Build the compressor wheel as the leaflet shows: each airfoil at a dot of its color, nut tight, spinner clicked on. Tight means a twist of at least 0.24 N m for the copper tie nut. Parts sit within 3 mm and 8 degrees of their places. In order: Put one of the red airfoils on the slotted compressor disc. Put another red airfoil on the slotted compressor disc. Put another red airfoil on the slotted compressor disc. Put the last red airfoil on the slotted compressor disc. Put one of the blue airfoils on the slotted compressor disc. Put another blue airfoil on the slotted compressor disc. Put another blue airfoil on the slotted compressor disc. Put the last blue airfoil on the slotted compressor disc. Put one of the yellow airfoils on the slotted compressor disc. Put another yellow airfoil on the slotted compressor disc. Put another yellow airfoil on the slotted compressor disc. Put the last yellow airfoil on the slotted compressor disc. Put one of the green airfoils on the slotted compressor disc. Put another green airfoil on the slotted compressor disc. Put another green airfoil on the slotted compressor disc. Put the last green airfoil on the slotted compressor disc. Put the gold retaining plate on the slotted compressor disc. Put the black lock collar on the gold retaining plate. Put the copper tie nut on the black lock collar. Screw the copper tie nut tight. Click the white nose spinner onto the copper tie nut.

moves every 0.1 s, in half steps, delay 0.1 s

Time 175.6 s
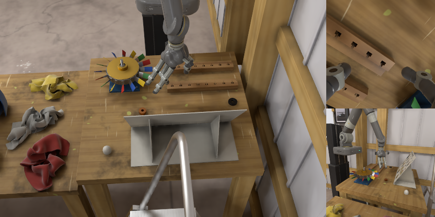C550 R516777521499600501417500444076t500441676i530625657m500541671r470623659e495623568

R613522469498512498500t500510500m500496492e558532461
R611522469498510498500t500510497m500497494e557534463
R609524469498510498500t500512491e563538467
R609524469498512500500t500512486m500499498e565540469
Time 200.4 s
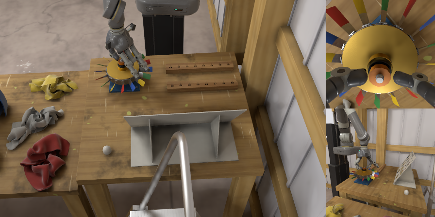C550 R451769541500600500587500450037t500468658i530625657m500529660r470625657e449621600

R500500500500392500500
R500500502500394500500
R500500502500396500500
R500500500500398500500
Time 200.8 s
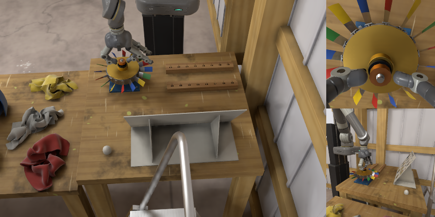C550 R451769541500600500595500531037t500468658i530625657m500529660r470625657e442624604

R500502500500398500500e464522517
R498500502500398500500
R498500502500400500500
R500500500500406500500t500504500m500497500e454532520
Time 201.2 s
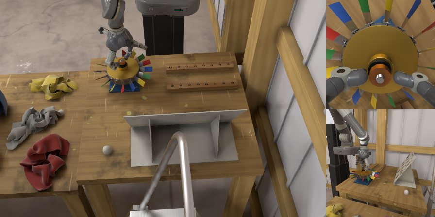C550 R451769541500600500544500590037t500468658i530625657m500529660r470625657e435628607

R500500500500440500500t500505500m500495500
R498500500500480500500t500505500
Rt500499500m500495500
Rm500495500
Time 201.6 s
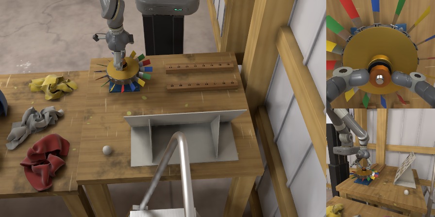C550 R451769541500600500508500600030t500472658i530625657m500526660r470625657e430632609

Rt500500499m500497499r500499501
R500500500500500500500t500504498i500496503m500495497r500496503
Rt500507497i500492507m500492496r500492507
R500500500500504500500i500492507
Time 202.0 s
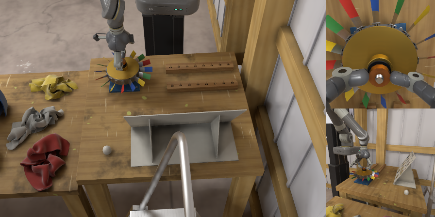C550 R451769541500600500509500600028t500472657i530621660m500524660r470621660e430632609

R502500500500538500500t500507498i500492506m500491496r500492506e504496498
R502500500500578500500t500506498i500492506r500492506
R500500500500596500500i500492505r500492506
R502500500500600500500i500492505r500492505e540472479
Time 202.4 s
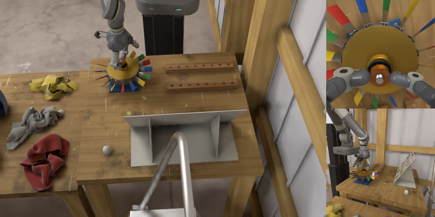C550 R451769541500600500547500588027t500472657i530612667m500523659r470613667e433629608

R502500498500600500500i500492505
R500500498500602500500i500492505r500497502
R500500498500604500500i500493504r500495503
R500500498500604500500
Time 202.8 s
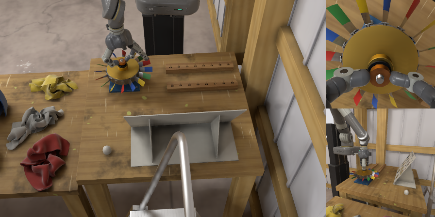C550 R451769541500600500596500529027t500472657i530603673m500523659r470607671e442624603

R500498498500604500500r500497501
R500500498500606500500i500498501r500498501
R498500498500608500500m500490496r500498501
R498500498500608500500i500498501r500496502
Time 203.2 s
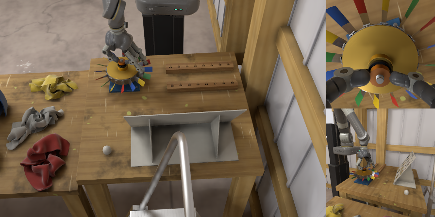C550 R451769541500600500581500441027t500472657i530599675m500523659r470602674e450620599

R498500498500608500500
R498500500500608500500
R498500500500610500500
R498500500500610498500i500499500r500498501
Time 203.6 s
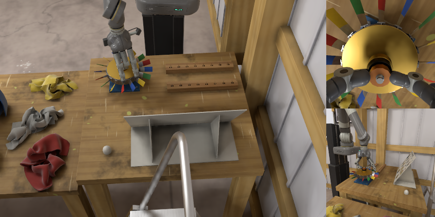C550 R451770541499600500509500400027t500472657i530598675m500523659r470598675e458618595

R498500500500608498500e521496490
R498500500500608500500
R498500500500608500500i500498501
R498500502500608500500
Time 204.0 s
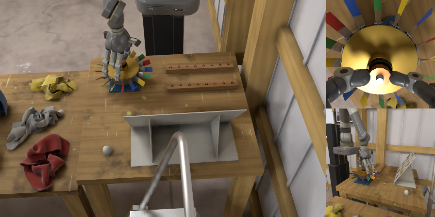C550 R451770541500600500439500420027t500472658i530597675m500523659r470597676e463617592

R498500502500608500500
R498500502500610500500e519498490
R500500502500610500500
R500500502500608500500
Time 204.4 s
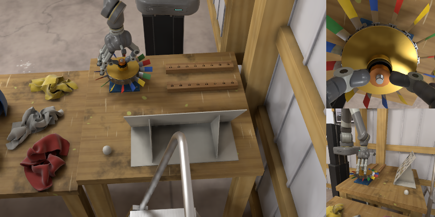C550 R451770541500600500400500493027t500472658i530595676m500523659r470597676e469616589

R500500502500608500500
R500500502500608500500
R500500502500608500500
R502500502500608500500e519500490
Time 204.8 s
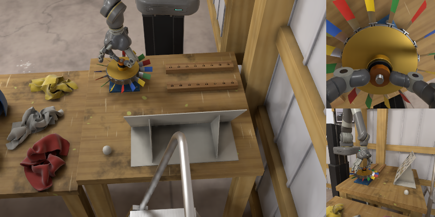C550 R451770541500600500428500570027t500472658i530595676m500523659r470597676e474616586

R502500500500610500500
R502500500500608500500
R502500500502608500500
R502500500502608500500
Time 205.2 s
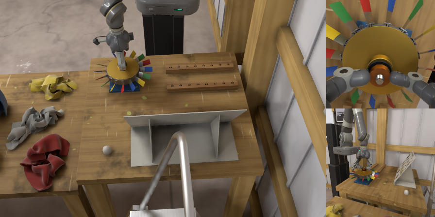C550 R451770541501600500505500600027t500472658i530595676m500523660r470597676e479616583

R502500500500590502500e519500494
R502500500500548502500
hold
hold
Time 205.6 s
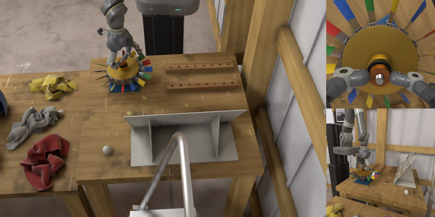C550 R451770541500600500555500584027t500472658i530595676m500523660r470597676e481616582

R500498500500500500500t500505498m500492497r500499500
Rt500502499m500497499
Rt500499500m500501500r500501500
Rt500498500m500502500r500501500
Rt500497500m500503500
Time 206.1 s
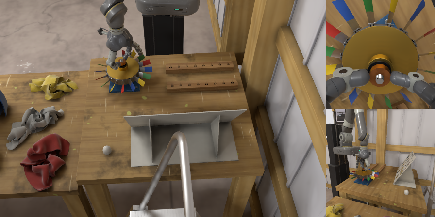C550 R451770541500600500555500584032t500470658i530595676m500526660r470597676e481616582

R500500500t500496500m500503499
hold
Rt500499500i500510495m500503500r500509495
Ri500517491r500515491
Ri500521487r500516490
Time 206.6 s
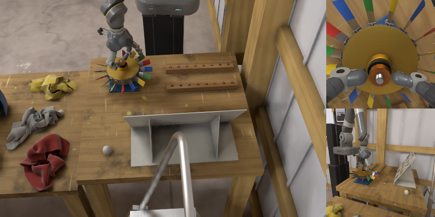C550 R451770541500600500555500584037t500468658i530600674m500528659r470601674e481616582

R500500500500496500500i500518487r500515490
R500500500500462500500i500513490r500514489
R498500500500418500500i500509493
R498500500500394500500r500505495
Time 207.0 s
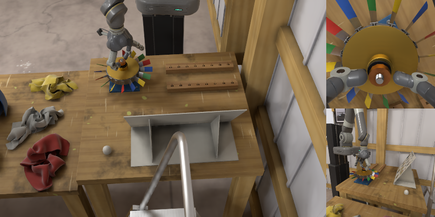C550 R451770541500600500536500593037t500468657i530621660m500529660r470620661e480616583

R498500500500392500500i500502498r500503497
R500500500500392500500r500503497
R500500500500390500500r500506495
R498500500500390500500i500503497e471500516
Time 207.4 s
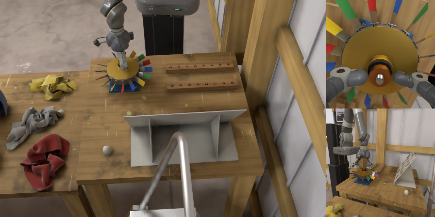C550 R451770541499600500444500583037t500468658i530622659m500529660r470618663e475616586

R498500500500392498500
R498500500500392498500
R500500498500392500500
R502500498500392500500i500504496
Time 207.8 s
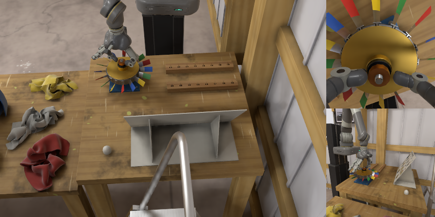C550 R451770541500600500403500524037t500468658i530622659m500529660r470624657e469616589

R500500500500392500500
R500500500500392500500
R502500500500392500500e469504515
R502500500500392500500
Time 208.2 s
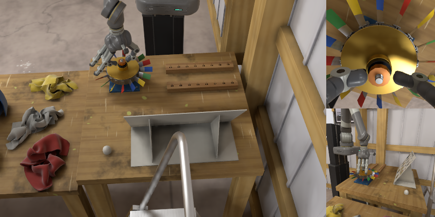C550 R451770541499600500418499443037t500468658i530622659m500529660r470624657e464616591

R500500500500392498500
R500500500502392498500
R500500500500392500500
R500500500500392500500
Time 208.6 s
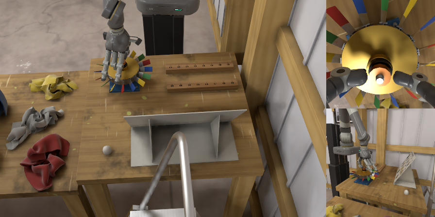C550 R451770541500600500488500401037t500468658i530622659m500529660r470624657e457618595

R500500500500392500500e468510517
R502500500500392500500
R502500502500392500500
R502500500500390500500
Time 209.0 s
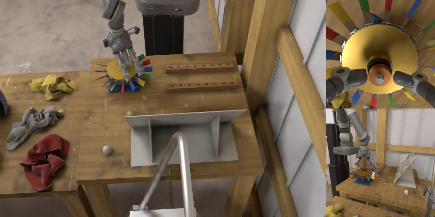C550 R451770541500600500567500425037t500468658i530622659m500529660r470624657e451620598

R500500500500392500500e462516519
R498500500500394500500
R500500502500396500500
R502500502500396500500
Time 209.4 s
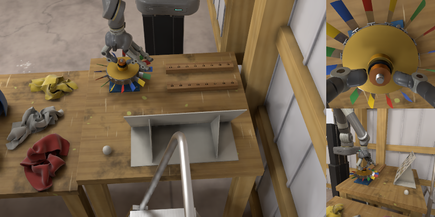C550 R451770541500600500600500500037t500468658i530622659m500529660r470624657e443623602

R500500502500398500500
R498500502500398500500
R498500500500400500500e460524517
R500502500500402500500e448536524
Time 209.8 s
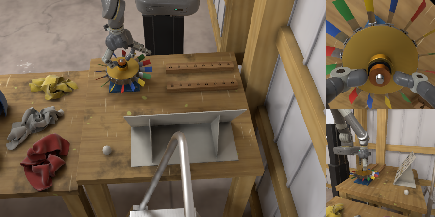C550 R451769541500600500570500572037t500468658i530622659m500529660r470624657e436628606

R500502500500402500500e456534522
R498500500500414500500t500505500i500503498m500495500
R500498500500452500500
R502500500t500505500
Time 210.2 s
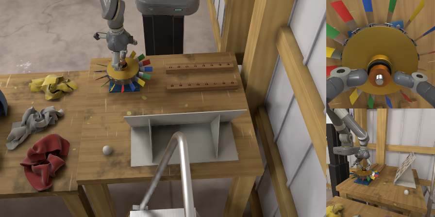C550 R451770541500600500509500600034t500470658i530623658m500527660r470624657e429633610

Rt500499500m500495500
Rt500499500m500499500
Rt500501499i500497503m500495498r500498502
Rt500505498i500493506m500493497r500494505
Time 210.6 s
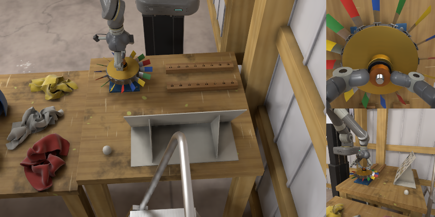C550 R451770541500600500508500600030t500470658i530624657m500524660r470624657e429633610

Rt500506498m500492496r500490508
R500500500500512500500t500507498i500492506m500491497
R500500500500550500500i500492506r500492506
R502500500500584500500i500492506m500491497r500492505e517486489
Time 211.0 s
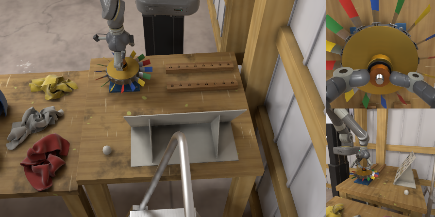C550 R451770541501600500517500599027t500472657i530616664m500523659r470615665e431632609

R502500500500598502500i500492505r500492505
R500500500500600500500i500492505r500492505e542470477
R500500498500600500500i500492505r500492505
R500500498500602500500i500492505r500492505
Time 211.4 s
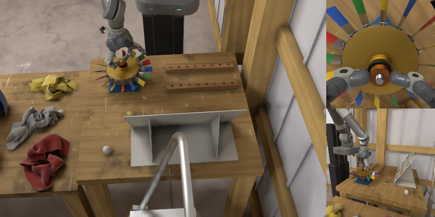C550 R451770541500600500580500560027t500472658i530607670m500523660r470606671e438626605

R500500498500604500500i500492504r500493504
R500500498500604500500
R500500498500604500500
R500500498500606500500i500496501
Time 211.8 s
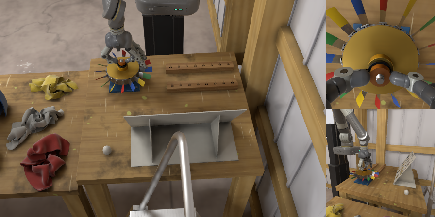C550 R451770541500600500599500484027t500472658i530598675m500523660r470599675e446622601

R498500498500608500500
R498500498500608500500
R498500500500608500500e525492488
R498500500500608500500
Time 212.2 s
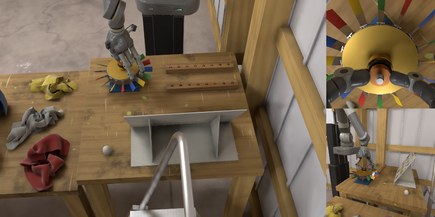C550 R451770541500600500555500416027t500472658i530594676m500523660r470598675e453619597

R498500500500608500500
R498500500500608500500
R498500500500608500500
R498500500500608500500
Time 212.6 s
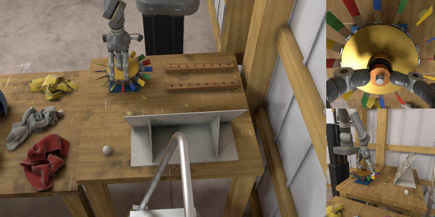C550 R451770541499600500474500404027t500472658i530594676m500523660r470598675e460617593

R498500500500608500500
R498500502498608500500
R498500502498608500500e519496492
R498500502500608500500
